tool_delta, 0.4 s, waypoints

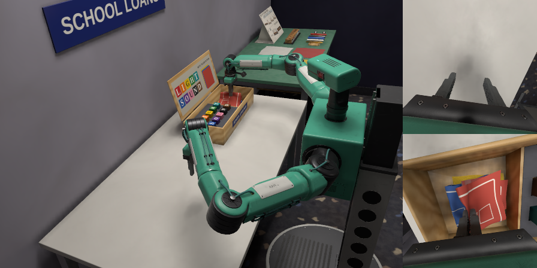R 125 867 1894, 0 100 -1, -41 0 -91, 3. L -60 807 1036, 0 100 -1, 91 0 -42, 60. Base. Camera 961, -4 52 86, 100 7 0

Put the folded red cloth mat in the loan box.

R500471532500500500498 L500500500500500500500 B500500500
